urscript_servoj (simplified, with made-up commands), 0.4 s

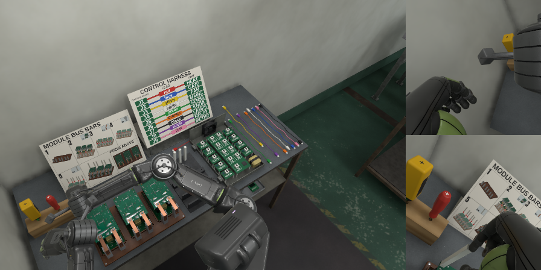R joints 109 9 -109 61 73 -85 92, 652 -104 234, 6 -3 -100, 77 -64 6, 11, tips 15 28 124, 15 65 125, 7 43 74, -10 40 66, -21 39 60. L joints 119 23 -86 85 80 -94 67, 538 81 381, 0 0 -100, -99 -14 0, 65, tips 15 -6 124, 21 -87 125, 4 -87 125, -13 -87 122, -28 -90 109. Torso joints 401. Base. Camera 92 278 1339, 13 -62 -78, -96 -27 5
right: servoj([1.9032, 0.1559, -1.9054, 1.0696, 1.2805, -1.4769, 1.6013])
right: rq_move(226)
right: set_thumb([0.015, 0.028, 0.124])
right: set_index([0.015, 0.065, 0.125])
right: set_middle([0.007, 0.043, 0.074])
right: set_ring([-0.010, 0.040, 0.066])
right: set_little([-0.021, 0.039, 0.060])
left: servoj([2.0686, 0.4081, -1.4995, 1.4795, 1.3973, -1.6470, 1.1774])
left: rq_move(81)
left: set_thumb([0.015, -0.006, 0.124])
left: set_index([0.021, -0.087, 0.125])
left: set_middle([0.004, -0.087, 0.125])
left: set_ring([-0.013, -0.087, 0.122])
left: set_little([-0.028, -0.090, 0.109])
set_torso([0.401])
set_base([0.000, 0.000, 0.0000])

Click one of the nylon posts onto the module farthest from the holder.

right: servoj([1.8934, 0.1523, -1.9027, 1.0526, 1.2901, -1.4762, 1.5840])
right: rq_move(223)
right: set_thumb([0.016, 0.028, 0.124])
right: set_index([0.014, 0.069, 0.127])
left: servoj([2.0676, 0.4056, -1.5002, 1.4730, 1.3968, -1.6457, 1.1736])
left: rq_move(80)
left: set_little([-0.027, -0.089, 0.109])
set_base([0.000, 0.000, 0.0005])
